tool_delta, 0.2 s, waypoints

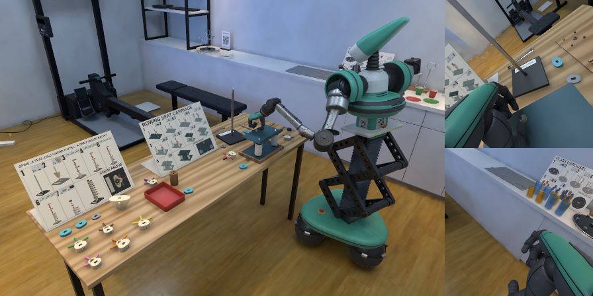R 883 771 2270, -32 94 13, 36 -1 93, 34, tips 16 13 110, 15 80 110, 6 44 74, -10 40 66, -21 39 60. L 203 811 1648, 1 100 -1, 81 -2 -59, 11, tips 17 -28 107, 17 -66 108, 7 -44 74, -10 -40 66, -21 -39 59. Base. Camera 940, 0 49 87, 100 -1 0

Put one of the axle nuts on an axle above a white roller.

R500500500500500500501t500500500i500500500m500500500r500500499l500500499 L515496475500500507499t500500500i500500500m500500499r500500500l500500500 B500500500
